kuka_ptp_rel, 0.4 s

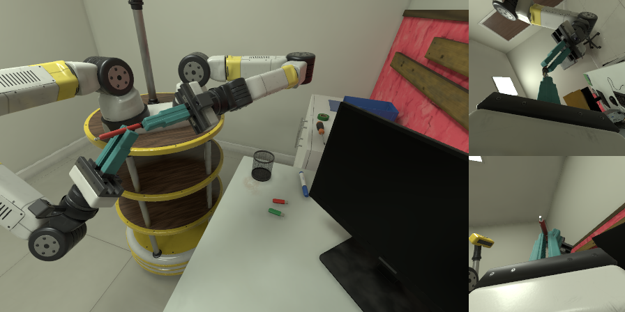R joints 56 75 46 104 53 100 -126, 506 -133 347, -12 67 73, 92 35 -17, 8. L joints 62 77 85 138 148 7 171, 516 -86 368, 35 -94 1, 65 24 -72, 0. Camera 938 -121 571, -72 39 -58, 45 89 5

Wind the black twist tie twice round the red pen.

R: PTP_REL {A1 0.39, A2 -0.31, A3 0.02, A4 0.67, A5 -0.10, A6 -0.05, A7 -0.20}
R: GRIP(0.0)
